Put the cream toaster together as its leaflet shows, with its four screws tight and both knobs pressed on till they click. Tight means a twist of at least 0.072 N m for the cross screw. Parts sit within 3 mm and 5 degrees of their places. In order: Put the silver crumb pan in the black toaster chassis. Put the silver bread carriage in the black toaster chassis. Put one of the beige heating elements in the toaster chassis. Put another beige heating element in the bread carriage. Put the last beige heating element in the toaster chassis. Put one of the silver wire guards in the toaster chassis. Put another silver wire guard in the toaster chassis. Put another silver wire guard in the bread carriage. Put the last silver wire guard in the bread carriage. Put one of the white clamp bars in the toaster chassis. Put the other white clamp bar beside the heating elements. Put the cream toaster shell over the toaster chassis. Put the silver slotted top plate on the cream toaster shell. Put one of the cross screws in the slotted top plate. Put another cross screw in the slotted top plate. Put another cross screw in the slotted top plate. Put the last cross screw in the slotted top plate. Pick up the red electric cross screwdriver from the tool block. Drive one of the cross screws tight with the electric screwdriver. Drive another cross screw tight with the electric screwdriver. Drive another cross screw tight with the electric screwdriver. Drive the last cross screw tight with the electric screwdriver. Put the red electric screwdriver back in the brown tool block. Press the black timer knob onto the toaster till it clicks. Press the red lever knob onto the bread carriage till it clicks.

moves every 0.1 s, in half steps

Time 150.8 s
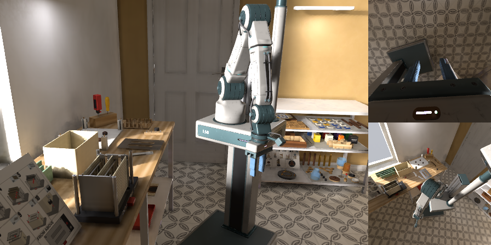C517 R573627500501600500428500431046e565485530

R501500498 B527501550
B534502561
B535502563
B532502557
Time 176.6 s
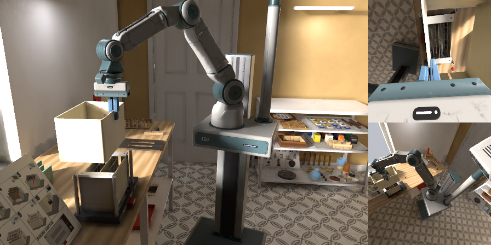C517 R443572489501600500400501506003e502481546

R544486435e508502479
R522492469
R508494491
R499496502
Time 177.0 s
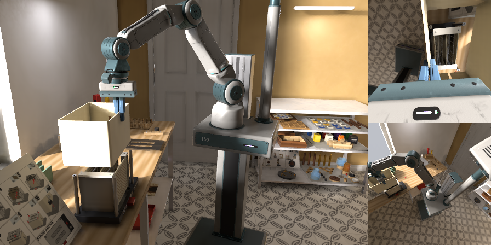C517 R449570480502600499400502505003e503481544

hold
R500498500501500503500
hold
R502506508
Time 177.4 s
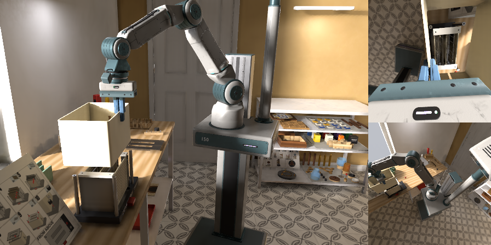C517 R449570480501600500400501505003e503481543

R498524525
R498540541
R499550549
R501548539
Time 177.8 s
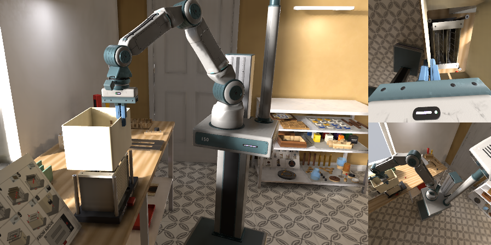C517 R449578487501600499400501505003e502481546

R500542522
R500532507
R502526501
R500516500
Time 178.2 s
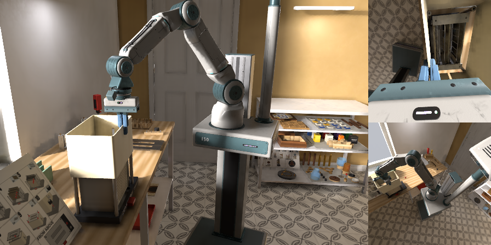C517 R449586490501600499400501505003e501482546

R500506500
hold
hold
hold
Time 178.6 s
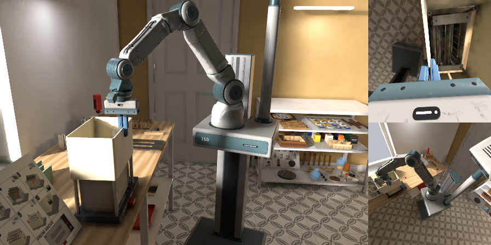C517 R449587490501600500400501505003e500482545

R500518500
R500542500
R500570500501500503500e469526485
R498582499
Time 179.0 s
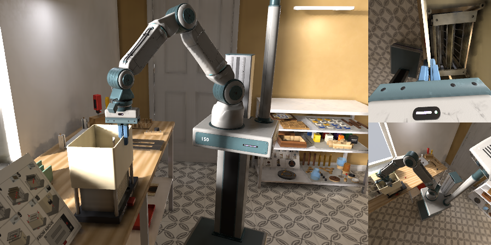C517 R449598490501600500400501505003e497485543

R499590502
R499588502
R500580500
R500566500
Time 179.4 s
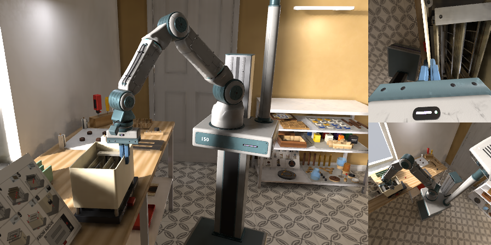C517 R449614490501600500400501505003e490493538

R499548502
R499532502
R500514500
hold
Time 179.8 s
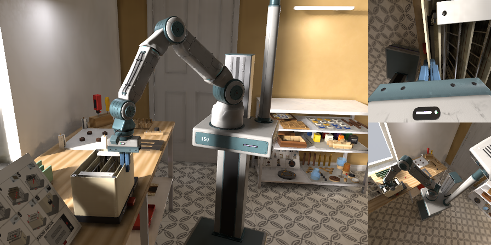C517 R449622490500600500400500505003e487497535

hold
hold
R499500502500500500514
R499500502500500500511
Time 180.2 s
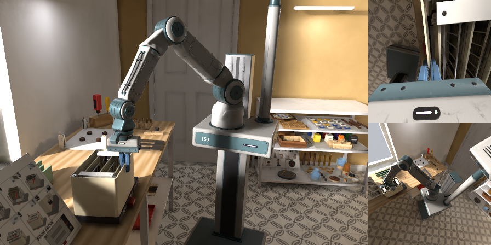C517 R449622490501600500400501505005e487497535

hold
hold
hold
hold
hold
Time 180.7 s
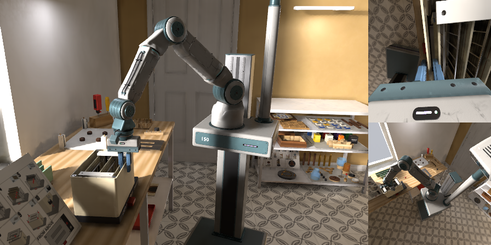C517 R449622490501600500400501505014e487497535

R500474500
R500444507e516470527
R498414529500498500500
R497406557500492500529
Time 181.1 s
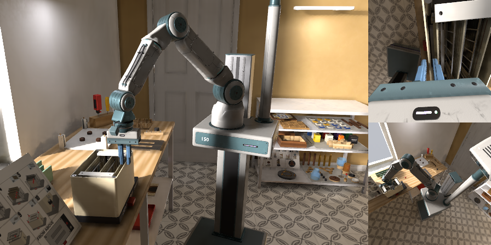C517 R449614491501600500400501505014e490492540

R494430588500476500500
R492466613500462500500
R489502628501458498500e501480581
R490522631501460498500e493492578
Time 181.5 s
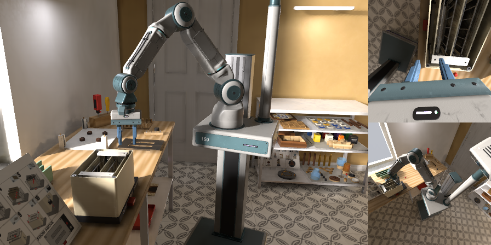C517 R447603513500600499402500483043e495483556

R491532629501464498500e489498573
R491534629500464500500e488502571
R491532629500464500500e489504573
R491534629500464500500e489508573
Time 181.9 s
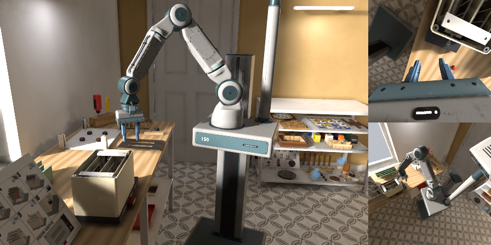C517 R445610540500600499409500458043e493483571

R489532628500464500500e489512576
R489532628501464498500e490516579
R491532629501464498500e493520581
R491534629502464501500e495524582
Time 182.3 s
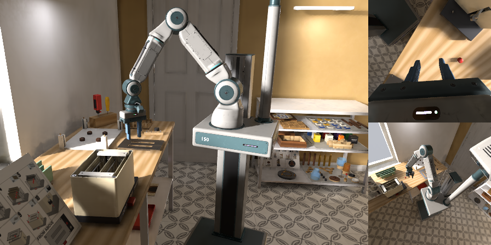C517 R443616566501600499423500436043e491486587

R489532628502464501500
R489532628500464500500
R491532629500464500500
R491534629500464500500e509540591
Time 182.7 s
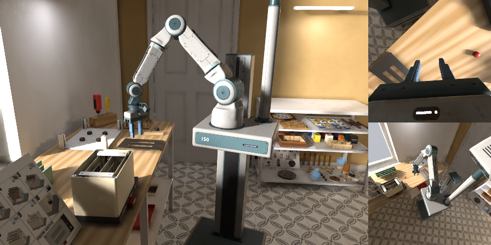C517 R442622589500600499439499421043e491492605

R491532629502464501500e513544591
R489532628502464501500e517548589
R491532629500464500500
R490534627500464500500
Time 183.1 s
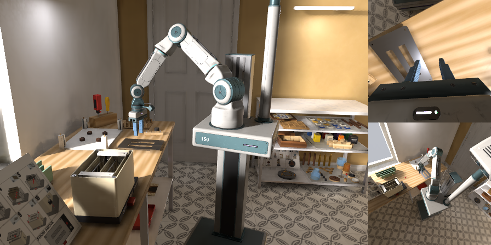C517 R439630619500600499465499407043e495502624

R491540622500466500500
R492546613502468501500e515568569
R493550586502476501500
R495546556502484501500
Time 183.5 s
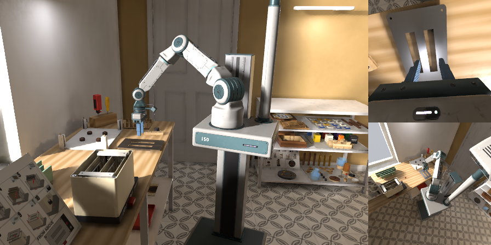C517 R438639641500600499486498401043e498516638

R498528525
R500510507
R500500500
R499500497500500500500
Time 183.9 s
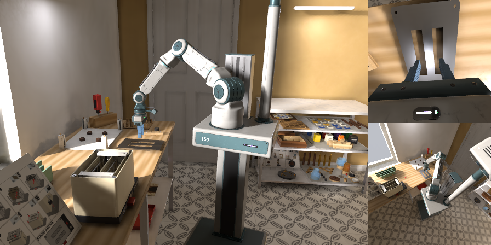C517 R437643645499600499489499401043e498519639

hold
R500502500
R500518500
R500536500
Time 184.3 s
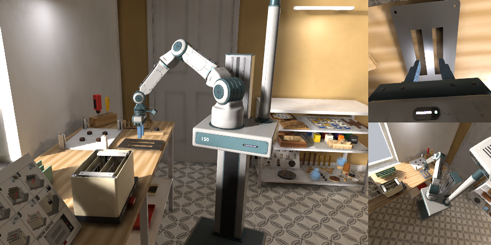C517 R437644645500600499489499401043e497520640

R500548500
R501550503
R502546501
R500536500
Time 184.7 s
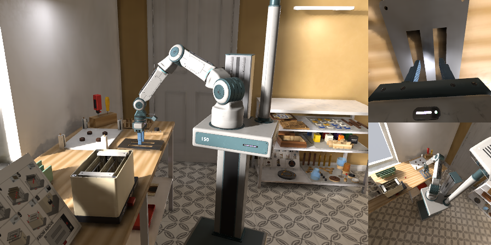C517 R437654645500600499489499401043e494527640

R502520501
hold
R500500500
R498500499500500500460
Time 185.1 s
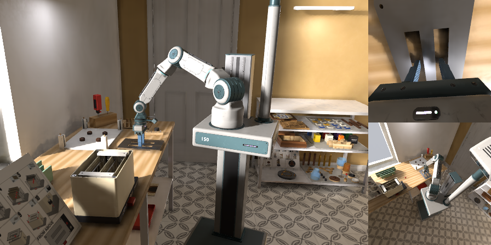C517 R438656645500600499489499401043e493528640

R498500499500500500460
R500500500500500500460
hold
hold
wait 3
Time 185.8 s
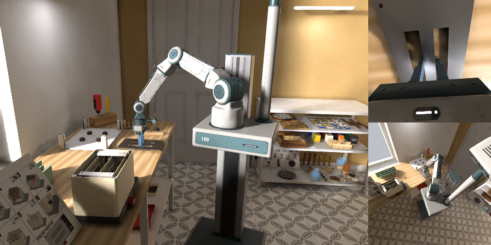C517 R438656645500600499489499401026e493529640

R501472498e512484503
R500442493
R497412472500508500500
R497402441500516500500
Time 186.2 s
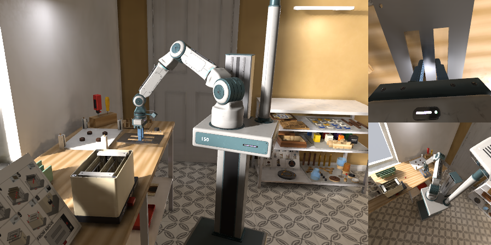C517 R437644641499600499485499401026e495521639

R492414408500522500500
R495436385500528500500e485430434
R493450373500532500500e480442428
R492452371500532500500
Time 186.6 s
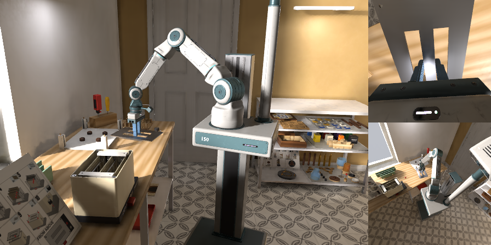C517 R436631618499600499465499406026e493506625

R493452373498532499500
R493452373498532499500
R493452373500532500500
R492452371500530500500e492462419
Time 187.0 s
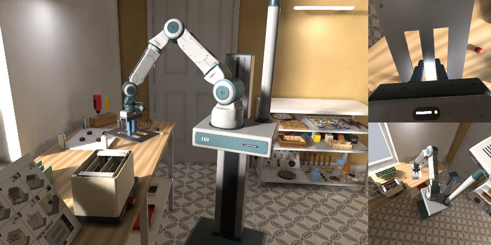C517 R434622592500600500445500417026e489496607

R493452373500530500500e496468424
R493454373498532499500e496472424
R493452373500532500500e498474421
R492452371499532502500
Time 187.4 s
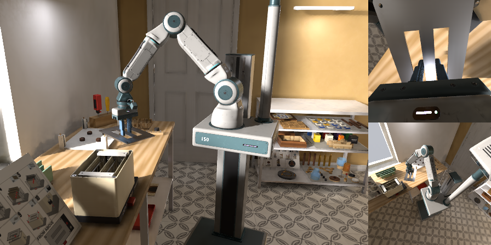C517 R433614569501600499429500429026e489489591

R493454373499532502500
R493456373500532500500
R493456370500532500500e500494429
R493456370500532500500e500498433
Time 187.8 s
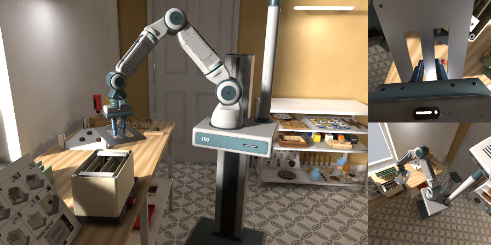C517 R432604540500600500413500450026e489487575

R493456373499532502500e498502432
R492456371499530502500e497504430
R493456370500532500500e496510431
R492456371498532499500
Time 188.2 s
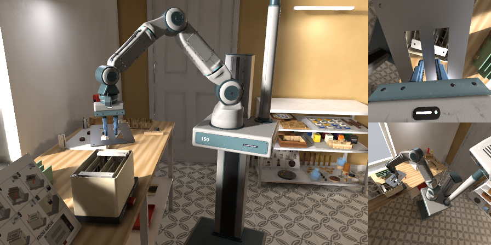C517 R430595513501600500404501472026e488488561

R493456373497532501500
R493456373499532502500
R493456373500532500500
R493460377500530500500e491536428
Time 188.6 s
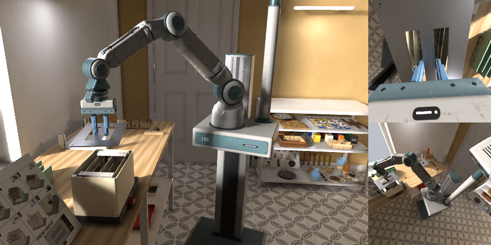C517 R428586487501600500400501494026e487492546

R493466399499524502500e493534441
R497474427499518502500
R499484461
hold
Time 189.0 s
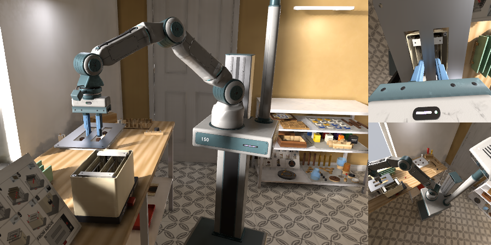C517 R428582474501600499400501505026e486498536

R498498503500500500500
hold
R501500503
R504518512
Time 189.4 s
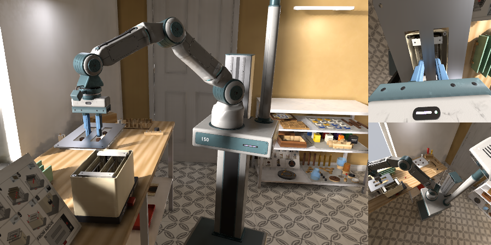C517 R428583475501600499400501505026e486498536

R504538527
R507562545
R508578555
R510584559e486502526
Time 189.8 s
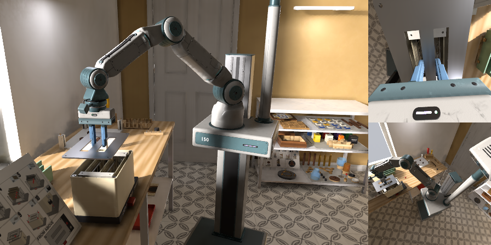C517 R429597484501600499400501505026e485497539

R508578555e483506523
R507560538e484510514
R504544519
R503534507
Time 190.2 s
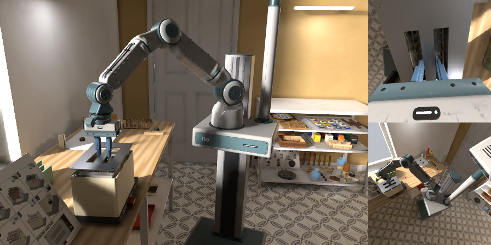C517 R430609491501600499400501505026e482499542

R501532503
R499528502
R500520500
R502510501
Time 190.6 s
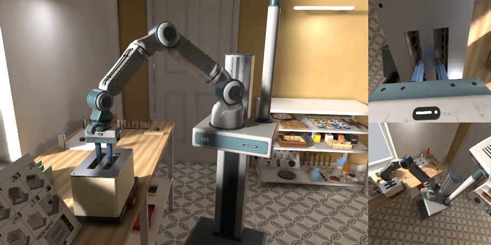C517 R430614491501600499400501505026e480502541

hold
hold
R500502500500500500516
hold
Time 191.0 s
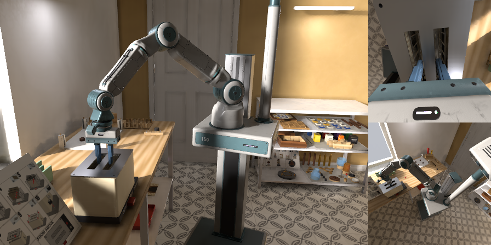C517 R430615491501600499400501505041e480502541

hold
hold
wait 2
R501474506
R502452520500500500480
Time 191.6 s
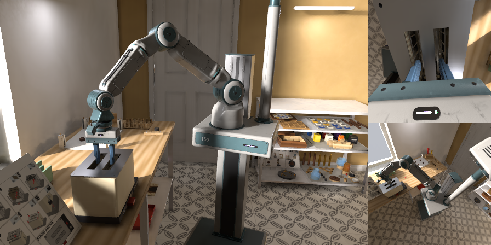C517 R430615491501600499400501505042e481501541

R503450559
R503472599e516456565
R502492624e512460574
R503506633e510468573
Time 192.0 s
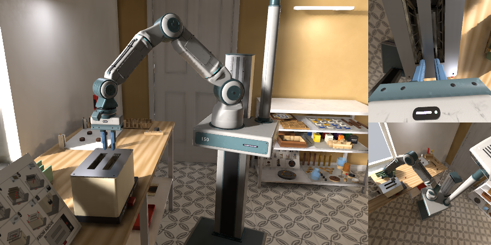C517 R431607508500600499400500505022e485493552

R506514632e510476570
R507516630e509482567
R504518631e508486566
R504518631e508490566
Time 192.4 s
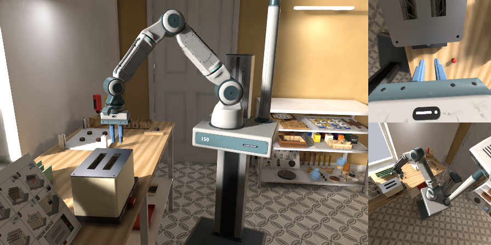C517 R432609532500600499400500505022e487488566

R506520632e506494565
R506520632e506498565
R504520631e505502567
R504522631e504506569
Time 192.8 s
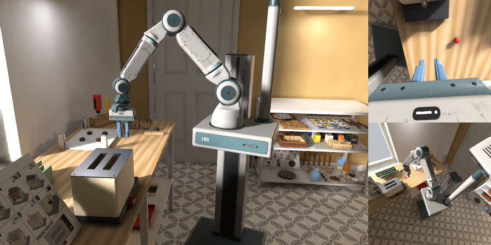C517 R433614562500600499400500505022e488488580

R504522631e504508569
R506522629e505512570
R506522629e507516571
R504520631e509518572
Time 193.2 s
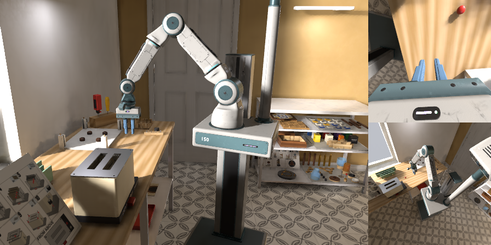C517 R434618588500600499400500505022e489490595

R504520631e509522572
R504522631e509526572
R506522629e510530573
R504520631
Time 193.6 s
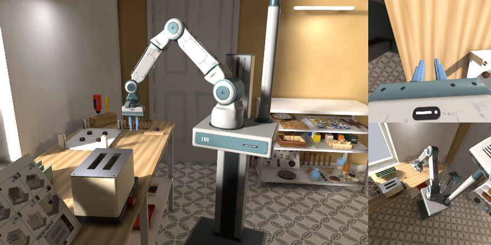C517 R435623615500600499400500505022e491496610

R506520632
R504522631
R506522629e516546572
R504522631
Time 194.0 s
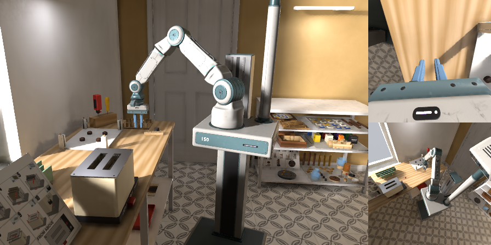C517 R436627642500600499400500505022e494504624

R506520632
R506520629
R506522629e516566560
R506524629
